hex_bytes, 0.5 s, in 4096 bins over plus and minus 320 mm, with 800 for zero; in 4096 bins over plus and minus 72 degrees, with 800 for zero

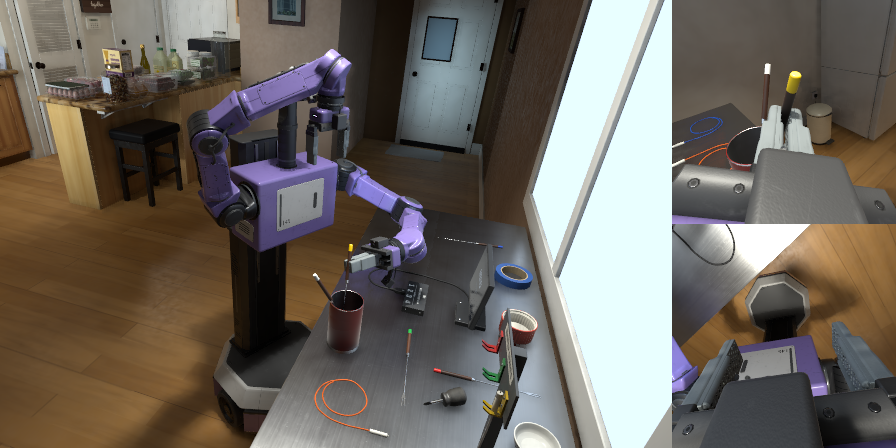R 1 339 1043, 0 100 0, -72 0 -70, 94. L 77 550 856, -79 -3 -61, -59 30 75, 8. Base. Camera 735, 3 46 89, 100 -7 0

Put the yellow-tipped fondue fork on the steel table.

8008008008008008000009D87DD795800800800FFF800800800
